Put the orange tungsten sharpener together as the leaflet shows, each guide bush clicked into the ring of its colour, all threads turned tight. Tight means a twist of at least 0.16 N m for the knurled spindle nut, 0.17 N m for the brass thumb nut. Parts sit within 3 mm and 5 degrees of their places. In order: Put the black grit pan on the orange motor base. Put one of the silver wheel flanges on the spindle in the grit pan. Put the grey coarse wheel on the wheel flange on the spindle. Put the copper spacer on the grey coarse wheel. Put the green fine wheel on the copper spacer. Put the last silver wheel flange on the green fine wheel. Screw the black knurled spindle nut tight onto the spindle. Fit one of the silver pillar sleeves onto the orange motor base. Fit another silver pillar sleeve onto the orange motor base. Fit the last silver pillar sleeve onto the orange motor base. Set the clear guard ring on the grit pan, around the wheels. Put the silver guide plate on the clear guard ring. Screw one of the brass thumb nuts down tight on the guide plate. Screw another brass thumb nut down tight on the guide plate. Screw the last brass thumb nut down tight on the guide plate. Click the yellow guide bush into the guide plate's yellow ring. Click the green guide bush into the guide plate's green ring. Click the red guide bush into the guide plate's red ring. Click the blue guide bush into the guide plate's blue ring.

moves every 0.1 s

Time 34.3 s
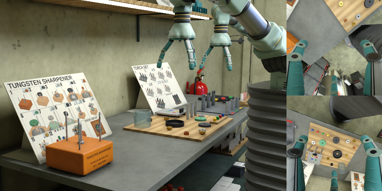C509 R586529625500600500434500425142t500418647i571541647m429541647e632482676 L534522553500600500566500575142t500582647i571459647m429459647e554462485

R502499500 L502499500
R502496500 L502496500
R502489500e499491500 L502489500e499490502
R502479500e499481500 L502479500e499480502
R502470500e499472500 L502469500e499471502
R502465500e500467499 L502464500e500467503
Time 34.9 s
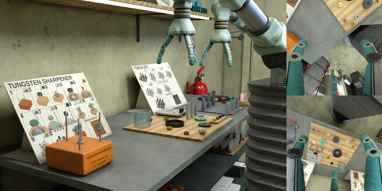C509 R586524625500600500434500425142t500418647i571541647m429541647e632477676 L534517553500600500566500575142t500582647i571459647m429459647e554457485

R502466500e500469499 L502466500e500469503
R501469500e500471499 L502468500e499471503
R501474500e499475500 L502474500e497474502
R501482500e498481501 L501481500e496479502
hold
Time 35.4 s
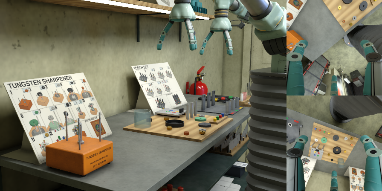C509 R585512625500600500434500425142t500418647i571541647m429541647e632465676 L534505553500600500566500575142t500582647i571459647m429459647e554445485

hold
hold
hold
hold
hold
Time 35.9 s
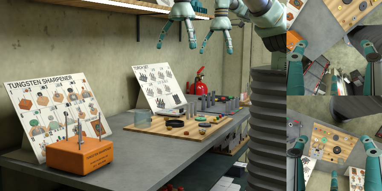C509 R585511625500600500434500425142t500418647i571541647m429541647e632464676 L534504553500600500566500575142t500582647i571459647m429459647e554444485

R510503507500502500500t500504500i497498500m503498500
R518508516500505500500t500512500i490494500m510494500
R530516528500509500500i490494500m510494500
R539521538500511500500t500510499i491495499m509495499
R545525544500513500500t500506500i491495500m509495500
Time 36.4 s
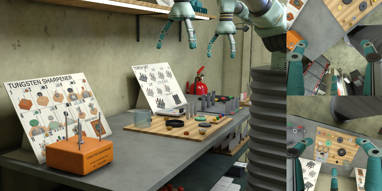C509 R594517633500600500427500432120t500432647i559534647m441534647e639468683 L534504553500600500566500575142t500582647i571459647m429459647e554444485

R548527546500514500500t500505500i496498500m504498500
R549528545500514500500t500505500i496498500m504498500
R550528543500514500500t500503500i499500500m501500500
R552528542500514500500t500505501i485492500m515492500
R553528540500514500500t500499500i498498500m502498500
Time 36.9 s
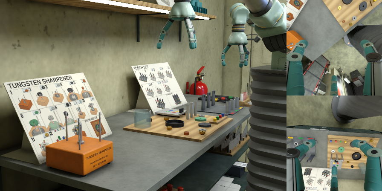C509 R614528652500600500415499447100t500439647i548528647m452528647e663479697 L534504553500600500566500575142t500582647i571459647m429459647e554444485

R554528539500514500500t500501500i497498500m503498500
R554528538500514499500t500501499i505502499m495502499
R555528537500514499500
R556528536501514499500
R558528533501514500500i501501500m499501500
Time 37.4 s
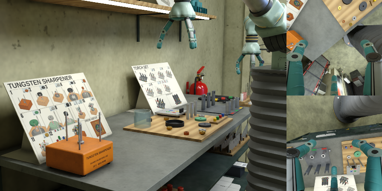C509 R636541667500600500406500465104t500440646i552530646m448530646e694488701 L534504553500600500566500575142t500582647i571459647m429459647e554444485

R559528531501514500500
R560528528500514500500
R561528526500514500500
R561528524500515500500
R561528523501514500500
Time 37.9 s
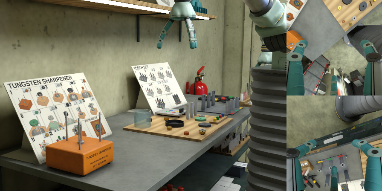C509 R660552679499600499401499485104t500440646i552530646m448530646e727495693 L535504553500600500566500575142t500582647i571459647m429459647e553444485

R562528521501514500500
R563528520501514499500
R564527518500514500500
R564527516500514500500e550496454
R563526515500514500500e545497454
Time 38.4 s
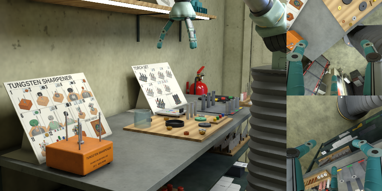C509 R685564687499600499400499504104t500440646i552530646m448530646e752495674 L535504553500600500566500575142t500582647i571459647m429459647e553444485

R561525514500514500500
R552521512501512500500
R541516509501509499500
R524510505501505499500
R512504502
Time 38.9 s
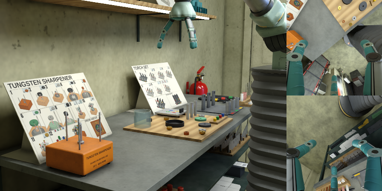C509 R703572691500600500402500518104t500440646i552530646m448530646e763494660 L535504553500600500566500575142t500582647i571459647m429459647e553444485

R503500500500501500500
hold
hold
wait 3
R500498498
hold
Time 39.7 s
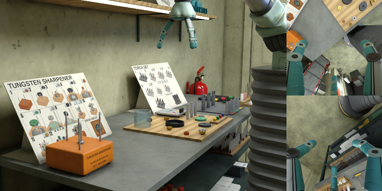C509 R703572691500600500402500518104t500440646i552530646m448530646e764494660 L535504553500600500566500575142t500582647i571459647m429459647e553444485

hold
R501498499
hold
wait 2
B500502502
B501508509
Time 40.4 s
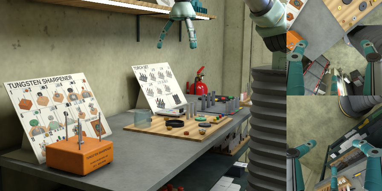C509 R703572691500600500402500518104t500440646i552530646m448530646e764494660 L535504553500600500566500575142t500582647i571459647m429459647e553444485

B503516520
B504526533
B505535544
B505543553
B506550562
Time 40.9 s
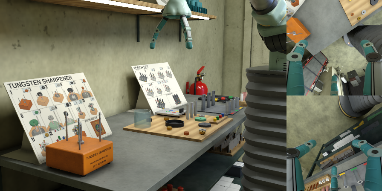C509 R678572687499600500400499507104t500440646i552530646m448530646e741494663 L526504530500600500557500582142t500582647i571459647m429459647e553445464

B506557570
B507562577
B507566582
B507569586
B507571588
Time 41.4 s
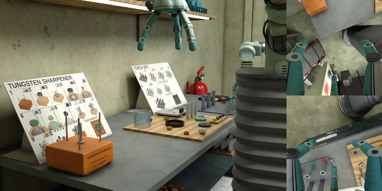C509 R623572665500600500402500480104t500440646i552530646m448530646e691494658 L518504474500600500533500594142t500582647i571459647m429459647e561444417

B507571588
B507570587
B506568584
B506565580
B506560574
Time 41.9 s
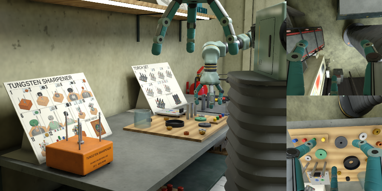C509 R572572625500600500412500453104t500440646i552530646m448530646e639494639 L527504411500600500504500600142t500582647i571459647m429459647e585444371

B506554567
B506547558
B505539549
B504530539
B503522528
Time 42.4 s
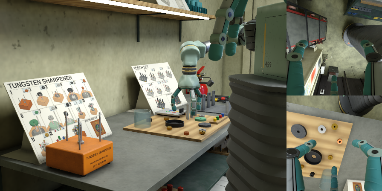C509 R547571593500600500422500438104t500440646i552530646m448530646e609494618 L541505375500600501486499599142t500582647i571459647m429459647e607444345

B502513516
hold
hold
hold
hold
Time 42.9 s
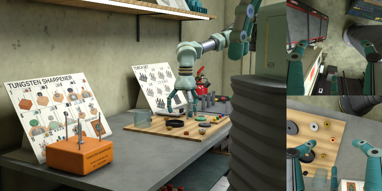C509 R542572587500600500424500435104t500440646i552530646m448530646e604494614 L545504369500600500482500598142t500582647i571459647m429459647e610444341

hold
hold
hold
hold
hold
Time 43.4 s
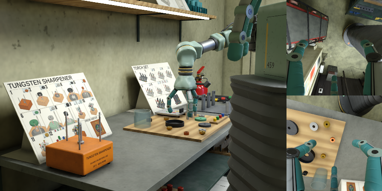C509 R542572586500600500424500434104t500440646i552530646m448530646e604494614 L545504368500600500482500598142t500582647i571459647m429459647e610444341

hold
R501491504
R500484509500499500500
R498484521500496500500
R497490534500492500500
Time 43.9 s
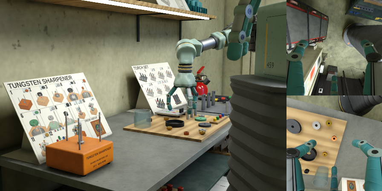C509 R542569588500600500425500434104t500440646i552530646m448530646e606493614 L545504369500600500482500598142t500582647i571459647m429459647e610444341

R495499550500489500500
R494504560500487500500
R493506567501487500500e498499500
R494507567501487500500e493502501
R494509561501487500500
